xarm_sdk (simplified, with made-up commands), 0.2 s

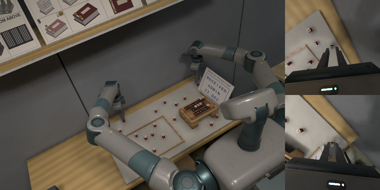R 755 -317 883, 0 -1 -100, 58 -81 1, 22. L 764 246 888, 4 -2 -100, 93 -38 5, 28. Base. Camera -229 418 1968, 69 -23 -69, -46 -87 -17
right.set_servo_cartesian([755.1, -317.3, 882.7, 179.4, 0.2, 35.5])
right.set_gripper_position(145)
left.set_servo_cartesian([764.3, 245.6, 887.6, 177.2, 0.2, 67.8])
left.set_gripper_position(185)
base.move(0.0, 0.0, 0.0)

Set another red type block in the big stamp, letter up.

right.set_servo_cartesian([752.0, -318.9, 865.5, 179.6, 0.2, 35.6])
left.set_servo_cartesian([764.3, 245.6, 887.8, 177.3, 0.2, 67.7])
base.move(0.0, -0.1, 0.0)
